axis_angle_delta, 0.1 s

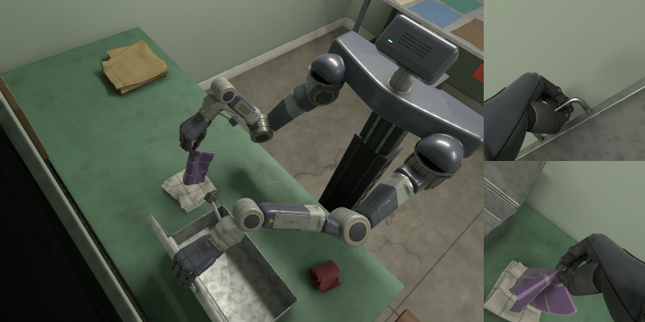R 509 -367 1062, 7 0 -100, 100 -1 7, 0, tips 14 47 122, 22 57 126, 4 56 124, -13 52 122, -27 54 110. L 803 -10 1135, 44 -2 -90, -90 4 -44, 0, tips 14 -49 121, 22 -53 124, 4 -52 123, -13 -50 122, -27 -56 109. Base. Camera 935 265 2041, -44 -40 -80, -77 63 10

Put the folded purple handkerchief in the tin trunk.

right position: 0.0 0.0 0.0; rotation: -0.97 -0.22 -0.07 0.1; thumb: 0.4 2.1 -1.1; index: -0.1 -1.6 -0.6; middle: 0.0 -0.6 -0.2; ring: 0.0 0.0 0.0; little: 0.0 0.0 0.0
left position: 0.0 0.0 0.1; rotation: 0.32 0.90 0.31 0.1; thumb: 0.4 -1.8 -1.0; index: -0.2 1.3 -0.6; middle: 0.1 0.3 -0.1; ring: 0.0 -0.1 0.0; little: 0.0 0.1 0.0
